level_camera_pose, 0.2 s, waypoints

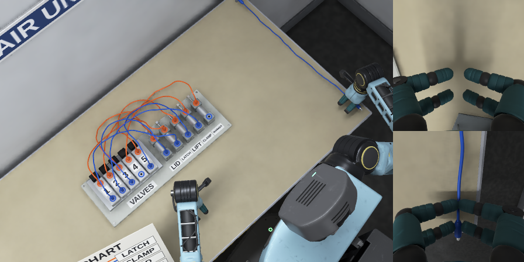R 483 1682 683, -2 100 0, 75 2 66, 0, tips 19 -7 109, 19 7 109, -19 11 108, -19 -12 108. L -93 1659 311, 1 100 1, 66 0 -75, 13, tips 19 15 109, 19 -14 109, -19 -15 109, -19 14 109. Base. Camera 1703, -4 94 33, 100 4 0
R621921421498600500575502566000t500500500i500500500m500500500r500500500 L477915328501600501566500425013t500500500i500500500m500500500r500500500 B500500500

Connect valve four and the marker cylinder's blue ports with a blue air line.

R617912419494600492577510562000t500503498i500495497m500496498r500504498 Li500499500
